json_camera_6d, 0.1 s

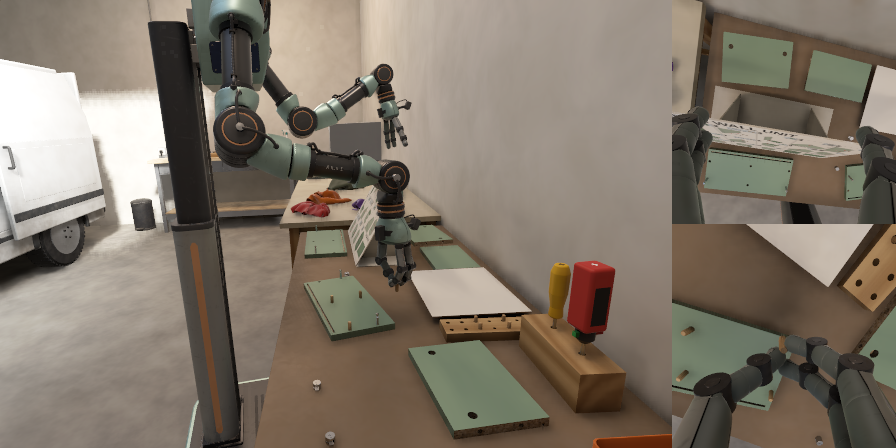R 133 126 883, 8 97 22, 61 12 -78, 0, tips 0 -7 144, 12 9 146, -12 2 144. L 219 -286 1385, 27 94 20, 18 16 -97, 126, tips 0 75 145, 12 -74 147, -12 -74 147. Base. Camera 458, -4 -97 -25
{"right": {"position": [0.133, 0.126, 0.883], "rotation": [0.785, -0.198, 0.587, 0.615, 0.125, -0.779], "gripper": 0.000, "thumb": [0.000, -0.007, 0.144], "index": [0.012, 0.009, 0.146], "middle": [-0.012, 0.002, 0.144]}, "left": {"position": [0.219, -0.286, 1.385], "rotation": [0.946, -0.298, 0.123, 0.176, 0.156, -0.972], "gripper": 0.126, "thumb": [0.000, 0.075, 0.145], "index": [0.012, -0.074, 0.147], "middle": [-0.012, -0.074, 0.147]}, "base": [0.000, 0.000, 0.000]}

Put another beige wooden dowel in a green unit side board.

{"right": {"position": [0.134, 0.126, 0.883], "rotation": [0.785, -0.197, 0.587, 0.614, 0.125, -0.779], "gripper": 0.000, "thumb": [0.000, 0.001, 0.140], "index": [0.012, -0.001, 0.142], "middle": [-0.012, -0.001, 0.142]}, "left": {"position": [0.220, -0.286, 1.385], "rotation": [0.946, -0.298, 0.123, 0.176, 0.156, -0.972], "gripper": 0.126, "thumb": [0.000, 0.075, 0.145], "index": [0.012, -0.074, 0.147], "middle": [-0.012, -0.074, 0.147]}, "base": [-0.036, 0.046, -0.051]}
